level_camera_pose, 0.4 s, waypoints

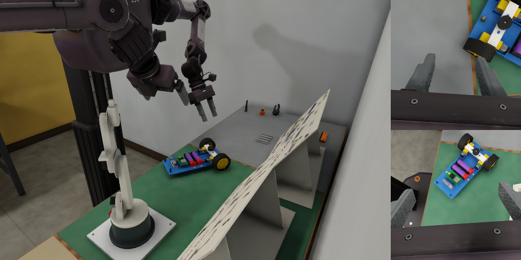R -82 220 633, 23 77 60, 93 0 -36, 110. L 59 401 919, 36 89 -28, -70 6 -71, 53. Base. Camera 546, 0 45 89, 100 0 0
R480555408523577560593500464110 L515600480536589472430506429053 B500500500

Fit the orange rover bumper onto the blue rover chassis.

R479555409 B540604647
